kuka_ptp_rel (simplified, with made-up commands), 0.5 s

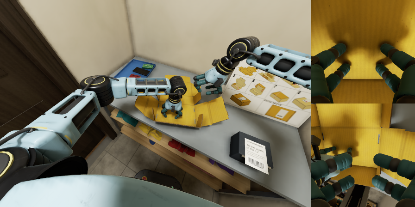R joints 106 38 -102 88 -71 75 -46, 531 -118 994, 6 25 -97, 8 -97 -24, 26, tips 19 -21 109, 19 21 109, -19 20 109, -19 -21 109. L joints 77 15 -91 84 -103 84 -16, 467 5 838, 1 0 -100, 7 -100 0, 51, tips 19 34 132, 19 -34 132, -19 -30 131, -19 29 131. Torso joints 665. Base. Head 14 52. Camera 123 17 1359, 60 15 -79, 23 -97 0

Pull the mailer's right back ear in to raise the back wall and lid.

R: PTP_REL {A1 -1.59, A2 -9.51, A3 -3.28, A4 -17.21, A5 -5.20, A6 1.84, A7 -7.22}
R: GRIP(25.7)
L: PTP_REL {A1 -0.05, A2 0.00, A3 -0.07, A4 0.12, A5 -0.10, A6 -0.06, A7 0.15}
L: GRIP(30.8)
L: SET_thumb({thumb_x -1.0, thumb_y -1.9, thumb_z -1.0})
L: SET_index({index_x 0.0, index_y 1.0, index_z -1.0})
L: SET_middle({middle_x 0.0, middle_y -1.0, middle_z 0.1})
L: SET_ring({ring_x 0.0, ring_y 1.0, ring_z -0.9})
SET_torso({t1 1.0})
